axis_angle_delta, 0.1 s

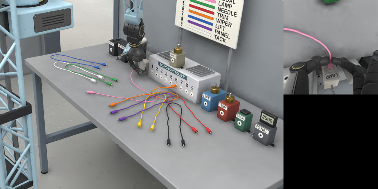R 800 192 30, 30 20 -93, 12 96 24, 3, tips 0 -15 158, 30 125 157, 0 11 161, -30 125 156. Camera -596 -1159 866, 65 61 -45, 70 -72 4

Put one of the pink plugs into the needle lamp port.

position: 0.3 0.0 0.2; rotation: 0.47 0.69 -0.55 0.1; gripper: 0.0; thumb: 0.0 0.4 -0.1; index: 0.0 -0.1 0.1; middle: 0.0 -0.4 -0.2; ring: 0.0 -0.1 0.1
